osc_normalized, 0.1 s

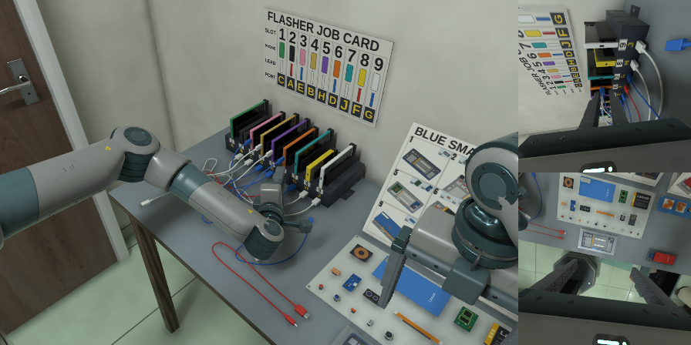R 490 -326 287, 0 0 -100, 0 -100 0, 128. L 793 149 93, 87 48 -14, -8 -14 -99, 21. Base. Camera 157 -312 756, 59 50 -64, 64 -77 -1

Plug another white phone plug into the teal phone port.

[0.000, 0.000, 0.000, 0.000, 0.000, 0.000, -1.00, -0.038, -0.010, -0.004, -0.060, 0.033, -0.091, 0.68, 0.000, 0.000, 0.000]
